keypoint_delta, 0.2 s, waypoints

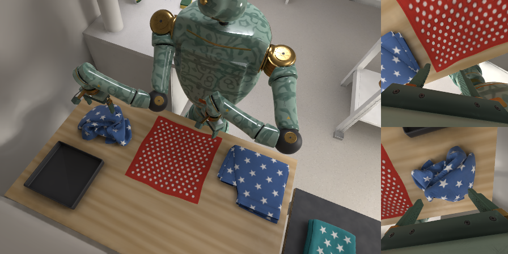R -365 915 631, 0 100 0, -93 0 38, 110. L 133 945 538, 0 100 1, -50 -1 87, 67. Base. Camera 1090, 4 86 50, 100 -5 0

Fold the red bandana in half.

R500500500 L519510501516501498488499498 B500500500
